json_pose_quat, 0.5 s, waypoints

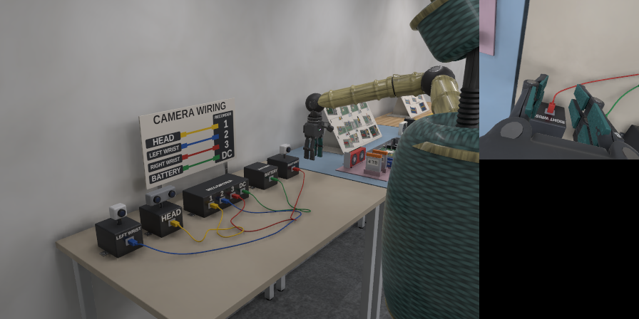R 750 -592 952, 2 0 -100, 5 100 0, 50. Base. Camera -122 969 1485, 61 -73 -30, -77 -63 -3
{"arm": {"position": [0.750, -0.592, 0.952], "rotation": [0.008, 0.026, 1.000, 0.001], "gripper": 0.050}, "base": [0.000, 0.000, 0.000]}

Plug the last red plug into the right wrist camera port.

{"arm": {"position": [0.703, -0.590, 0.985], "rotation": [0.001, 0.026, 1.000, 0.002]}}
